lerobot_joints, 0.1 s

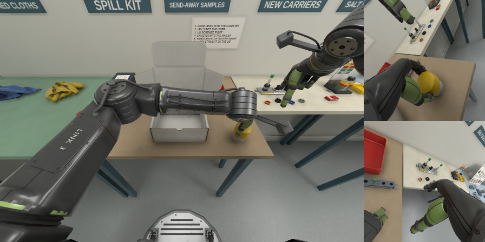R joints 100 66 -70 112 68 -105 67, 464 -355 1012, -1 0 -100, 86 -51 -1, 96, tips 15 -12 123, 24 104 125, 6 106 126, -10 40 66, -22 39 59. L joints 94 -9 -91 87 56 -66 65, 423 -240 882, 7 -7 -99, -76 64 -11, 50, tips 16 -14 124, 24 -80 125, 7 -78 125, -10 -43 56, -22 -42 51. Torso joints 288. Base. Head 0 46. Camera 102 -3 1258, 69 0 -72, 0 -100 0
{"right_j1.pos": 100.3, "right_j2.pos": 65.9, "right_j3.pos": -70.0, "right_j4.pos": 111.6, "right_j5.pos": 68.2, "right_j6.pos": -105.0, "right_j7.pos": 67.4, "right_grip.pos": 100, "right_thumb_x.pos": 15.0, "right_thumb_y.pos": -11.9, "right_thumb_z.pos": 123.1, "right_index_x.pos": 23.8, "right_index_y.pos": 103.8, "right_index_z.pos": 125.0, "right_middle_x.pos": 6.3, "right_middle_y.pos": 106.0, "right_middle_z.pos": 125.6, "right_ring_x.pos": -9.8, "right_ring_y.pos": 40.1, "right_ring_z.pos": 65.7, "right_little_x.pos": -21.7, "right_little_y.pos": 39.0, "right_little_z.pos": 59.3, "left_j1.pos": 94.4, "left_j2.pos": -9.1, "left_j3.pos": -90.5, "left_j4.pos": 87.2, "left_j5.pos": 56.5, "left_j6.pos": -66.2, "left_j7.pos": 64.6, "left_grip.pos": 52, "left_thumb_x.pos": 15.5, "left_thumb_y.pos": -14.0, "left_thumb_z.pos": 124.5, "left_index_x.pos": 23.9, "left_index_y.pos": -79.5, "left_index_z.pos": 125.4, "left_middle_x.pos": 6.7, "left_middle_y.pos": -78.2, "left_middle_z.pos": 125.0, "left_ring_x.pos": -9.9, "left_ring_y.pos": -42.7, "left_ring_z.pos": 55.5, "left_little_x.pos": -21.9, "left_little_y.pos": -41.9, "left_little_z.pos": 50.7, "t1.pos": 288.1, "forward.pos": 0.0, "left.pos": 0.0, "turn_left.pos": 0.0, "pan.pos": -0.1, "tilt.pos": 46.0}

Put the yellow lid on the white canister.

{"right_j1.pos": 100.3, "right_j2.pos": 65.9, "right_j3.pos": -70.0, "right_j4.pos": 111.6, "right_j5.pos": 68.2, "right_j6.pos": -105.0, "right_j7.pos": 67.4, "right_grip.pos": 100, "right_thumb_x.pos": 15.0, "right_thumb_y.pos": -11.2, "right_thumb_z.pos": 123.4, "right_index_x.pos": 24.0, "right_index_y.pos": 105.6, "right_index_z.pos": 124.8, "right_middle_x.pos": 6.4, "right_middle_y.pos": 106.2, "right_middle_z.pos": 125.5, "right_ring_x.pos": -9.8, "right_ring_y.pos": 40.1, "right_ring_z.pos": 65.8, "right_little_x.pos": -21.2, "right_little_y.pos": 39.3, "right_little_z.pos": 59.3, "left_j1.pos": 94.2, "left_j2.pos": -9.1, "left_j3.pos": -90.7, "left_j4.pos": 87.3, "left_j5.pos": 56.2, "left_j6.pos": -66.2, "left_j7.pos": 64.8, "left_grip.pos": 36, "left_thumb_x.pos": 16.8, "left_thumb_y.pos": -32.1, "left_thumb_z.pos": 122.1, "left_index_x.pos": 22.7, "left_index_y.pos": -70.5, "left_index_z.pos": 124.2, "left_middle_x.pos": 6.7, "left_middle_y.pos": -69.9, "left_middle_z.pos": 123.0, "left_ring_x.pos": -10.1, "left_ring_y.pos": -42.5, "left_ring_z.pos": 55.7, "left_little_x.pos": -21.4, "left_little_y.pos": -41.5, "left_little_z.pos": 51.1, "t1.pos": 288.1, "forward.pos": 0.0, "left.pos": 0.0, "turn_left.pos": 0.0, "pan.pos": -0.2, "tilt.pos": 46.0}
